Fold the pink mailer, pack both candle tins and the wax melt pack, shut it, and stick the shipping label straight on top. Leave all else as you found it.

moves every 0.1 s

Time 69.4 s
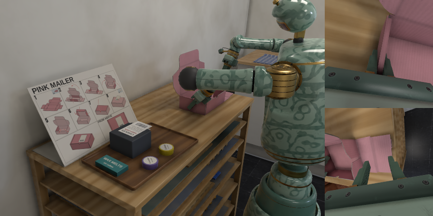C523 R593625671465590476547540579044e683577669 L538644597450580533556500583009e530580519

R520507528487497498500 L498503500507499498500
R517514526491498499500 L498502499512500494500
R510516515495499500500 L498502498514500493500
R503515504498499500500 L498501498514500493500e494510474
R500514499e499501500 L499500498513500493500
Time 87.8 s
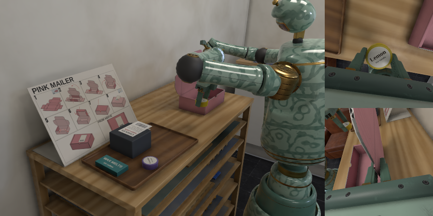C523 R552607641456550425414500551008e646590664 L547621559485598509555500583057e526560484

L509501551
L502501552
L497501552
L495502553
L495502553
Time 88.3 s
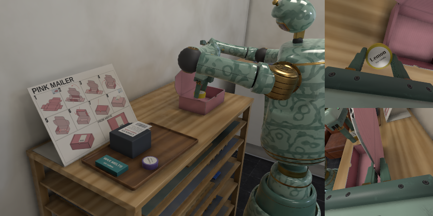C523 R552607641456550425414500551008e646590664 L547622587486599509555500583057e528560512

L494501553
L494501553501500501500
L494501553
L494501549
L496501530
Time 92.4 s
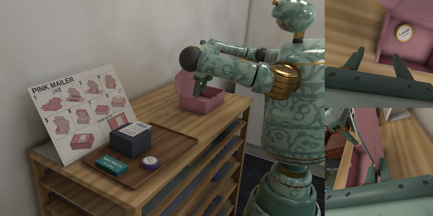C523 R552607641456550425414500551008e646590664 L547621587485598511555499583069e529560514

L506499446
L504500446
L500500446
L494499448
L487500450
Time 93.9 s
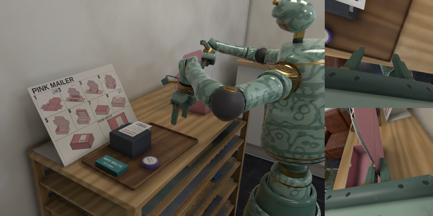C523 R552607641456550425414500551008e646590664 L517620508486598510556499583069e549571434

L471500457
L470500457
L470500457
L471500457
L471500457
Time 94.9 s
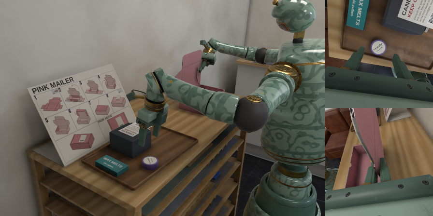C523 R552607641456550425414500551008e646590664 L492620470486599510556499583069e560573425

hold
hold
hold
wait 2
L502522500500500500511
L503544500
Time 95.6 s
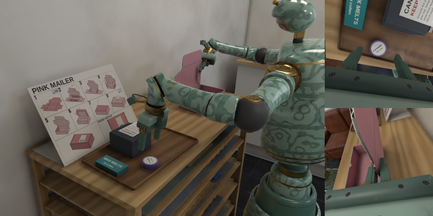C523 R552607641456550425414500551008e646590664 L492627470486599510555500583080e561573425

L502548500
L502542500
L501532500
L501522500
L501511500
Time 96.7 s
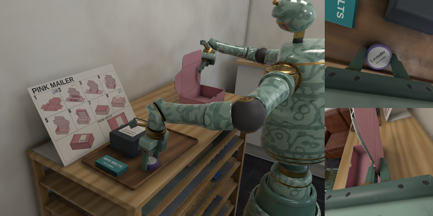C523 R552607641456550425414500551008e646590664 L493646470486599509556500583057e559574426

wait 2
L501500500500500500497
L501494500
L501483499
L500470499
L500457500
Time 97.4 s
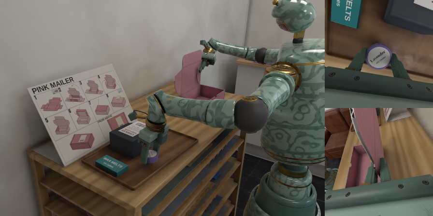C523 R552607641456550425414500551008e646590664 L493636470486599510555500583057e560574425

L503453504
L509456511
L516468522
L523484533
L528496540500500500500
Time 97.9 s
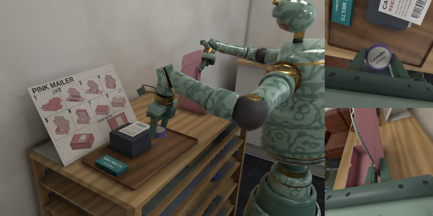C523 R552607641456550425414500551008e646590664 L500619482485598510555500583057e560572426

L530500542
L530501542
L530500542
L530500542
L529500542
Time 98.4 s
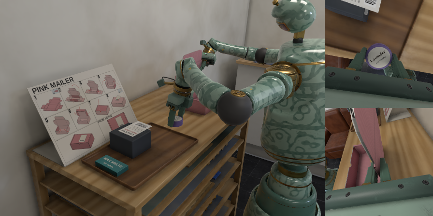C523 R552607641456550425414500551008e646590664 L516620506485598509555500583057e552572432

L529500541e474497525
L529501541e473494530
L529500541
L529500541
L528499541
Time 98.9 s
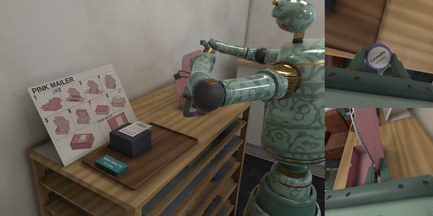C523 R552607641456550425414500551008e646590664 L532620529485598510555500583057e537570449

L528500541
L528500541
L528500542500500500500
L526500543
L522501544
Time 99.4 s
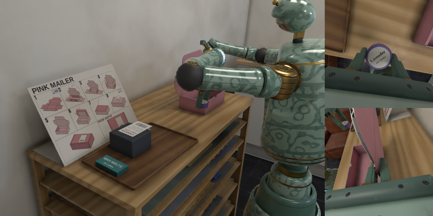C523 R552607641456550425414500551008e646590664 L547621554485598509555501583057e526565479

L518501546
L514501548
L510501550
L507502550e507505547
L505502550e510508545
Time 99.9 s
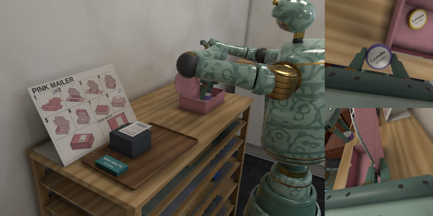C523 R552607641456550425414500551008e646590664 L554622581486599509555501583057e527564509

L505502551
L505502551
R501499500500500500500 L505502551
L503501539
L501500518
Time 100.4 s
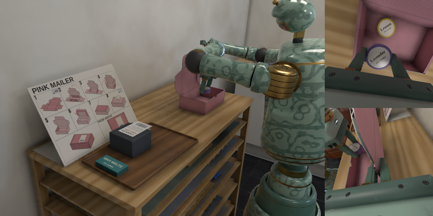C523 R552607641456550425414500551008e646590664 L556624605486599509555501583057e536566532

hold
hold
L499499500
hold
hold
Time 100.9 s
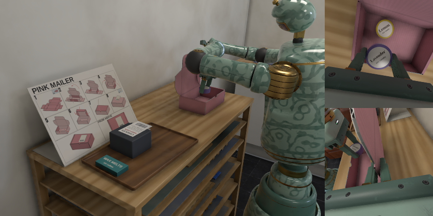C523 R552607641456550425414500551008e646590664 L556623605486599510555500583057e537566533

L500519499
L500539500
L500544500e500533501
L500539500
L501529500
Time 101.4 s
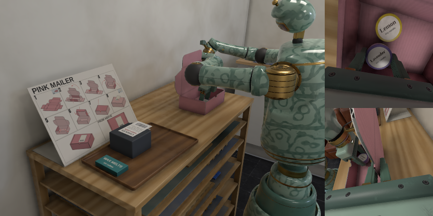C523 R552607641456550425414500551008e646590664 L556643605486599509555500583057e537579533

L501518499
L500509499
hold
hold
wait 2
L501499499500500500512
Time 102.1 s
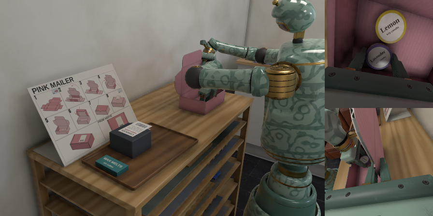C523 R552607641456550425414500551008e646590664 L556647605486599509555500583057e537582533

hold
hold
L500500500
L500497500
L501483500
L500468499
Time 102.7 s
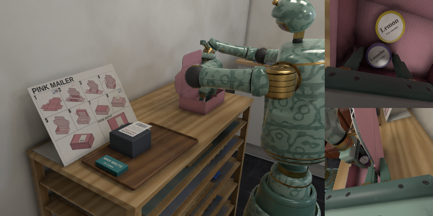C523 R552607641456550425414500551008e646590664 L556644605486599509555500583069e537580533

L500457498
L498453496
L490462485
L479475473500501500500
L472486464e482496461
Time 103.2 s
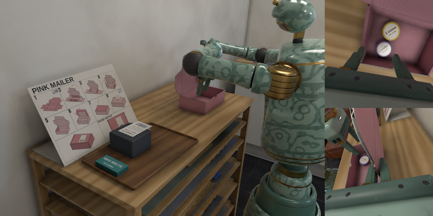C523 R552607641456550425414500551008e646590664 L551623599486598510556500583069e533566526

L469494460e483502457
L469498459499501500500e485504455
L469498459e488504454
L469499459
L469499458
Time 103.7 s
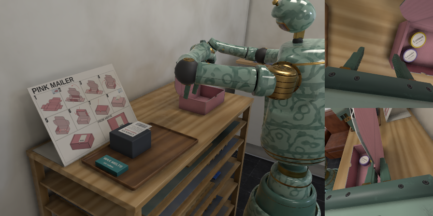C523 R552607641456550425414500551008e646590664 L534621577486598510557500582069e525568500

L470499458500501500500
L471499459
L472499458
L472500458499500500500
L472500458
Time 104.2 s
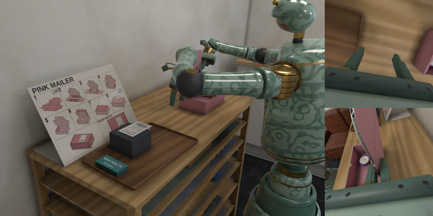C523 R552607641456550425414500551008e646590664 L517620553486598511558499581069e526571475

L472500458
L472499458
L472499458500501500500
L472500458
L472500458
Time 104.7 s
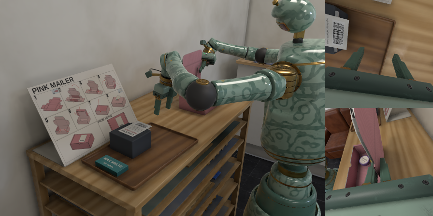C523 R552607641456550425414500551008e646590664 L501620529486598511559499581069e533573455

L472500458
L472499458
L472499458
L472500458499501501500
L471499458
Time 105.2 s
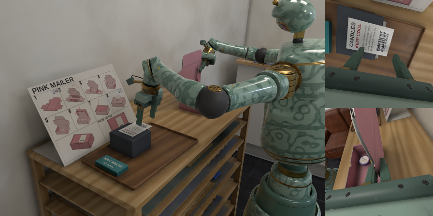C523 R552607641456550425414500551008e646590664 L485621505486598511560500580069e540574445

L471499458
L472499458
L471499458
L471499459
L471499459
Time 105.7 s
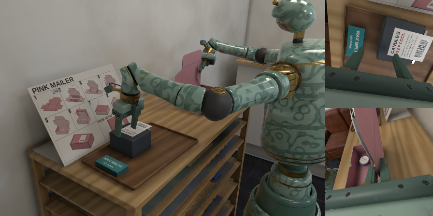C523 R552607641456550425414500551008e646590664 L469620482487599511560500580069e541574443

L471499458
L473499460500501501500
L483499477
L494499494499500501500
L500499500
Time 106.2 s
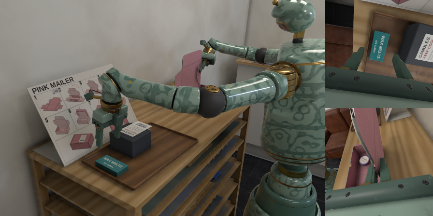C523 R552607641456550425414500551008e646590664 L459621466487598511561499579069e538574448

hold
L501503500500500500508
L503521501
L505539501
L504543500
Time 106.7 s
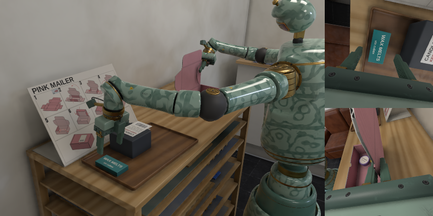C523 R552607641456550425414500551008e646590664 L460630466486599510561500580077e539577446

L502537500
L501528500
L501519501
L501510500
hold
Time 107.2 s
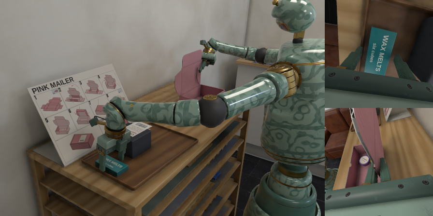C523 R552607641456550425414500551008e646590664 L461644466486598510561500579077e539581447

hold
L500499500
L500499500500500500475
hold
hold
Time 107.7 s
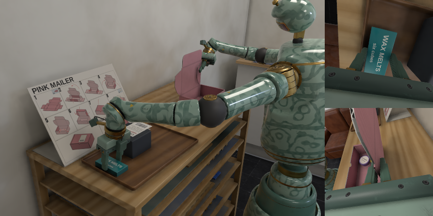C523 R552607641456550425414500551008e646590664 L461644466486598510561500580054e539581447

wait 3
L500497500
L501488500e499493499
L501476500
L501462499
L502453501
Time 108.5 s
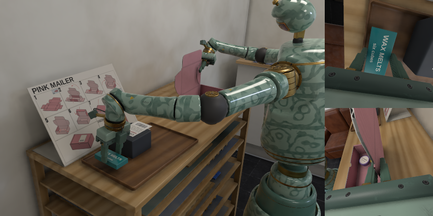C523 R552607641456550425414500551008e646590664 L460634466486598511561500580054e539577446

L509456511
L517467523
L524482533
L528495540
L530500543500499499500
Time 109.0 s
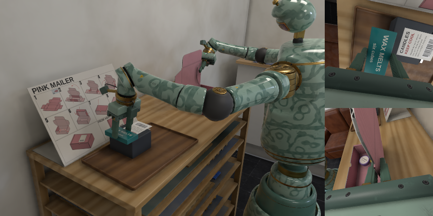C523 R552607641456550425414500551008e646590664 L468619478486598510561501580054e542574442

L531501544
L531501543
L531501543
L531501543
L531501543e491497512
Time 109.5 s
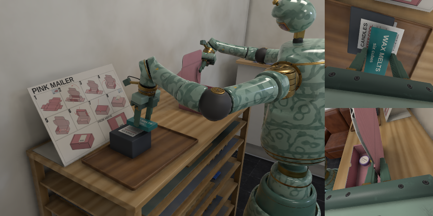C523 R552607641456550426414500551008e646590664 L486620504486598510560501580054e540574444

L531500543501499499500
L531500544
L530501543
L529500542
L530499542500500500500
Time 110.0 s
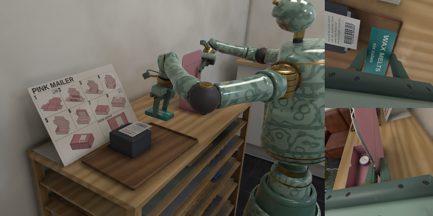C523 R552607641456550425414500551008e646590664 L502620528486599510559500581054e534573455

L530500542
L529500542
L529499541
L529500541501499500500
L529500542
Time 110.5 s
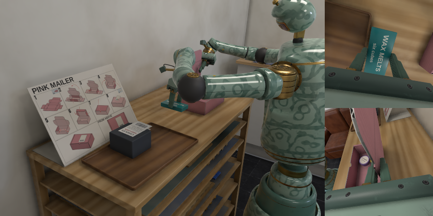C523 R552607641456550425414500551008e646590664 L518620552486598510558500582054e526572474

L529499542
L529500542500500500500
L527500542
L526500543
L526501543
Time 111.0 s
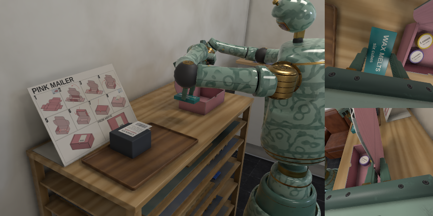C523 R552607641456550425414500551008e646590664 L533621576486599509557501582054e525569500

L526502543501499500500
L526501544
L526501544
L525501544
L525501545
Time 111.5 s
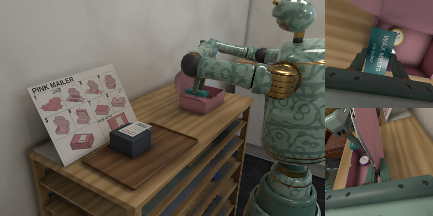C523 R552607641456550426414500551008e646590664 L547622601486599509556500583054e533567527

L525501545501499500500
L525501544e530506543
L525501544
L523501542
R501499499 L514500525
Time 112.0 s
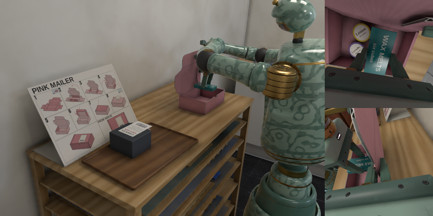C523 R552607641456550425414500551008e646590664 L561623626486599509555500583054e551569550

L505500507
hold
hold
hold
L500499500
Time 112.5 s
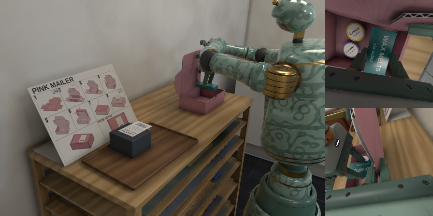C523 R552607641456550425414500551008e646590664 L563624627486599510556500583054e553570552

L500509500
L500527500
L500537500
L500537500
L500530499
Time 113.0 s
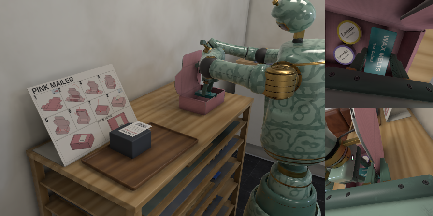C523 R552607641456550425414500551008e646590664 L562638628486599509556500583054e554578552

L501522499
L501513500
hold
hold
L500499499
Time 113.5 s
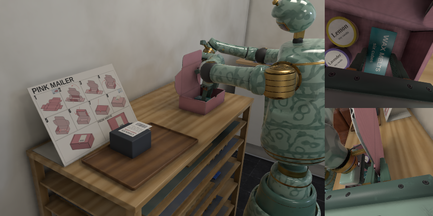C523 R552607641456550425414500551008e646590664 L563645628486599510556500583054e554582552

hold
L500499499500500500512
hold
hold
hold
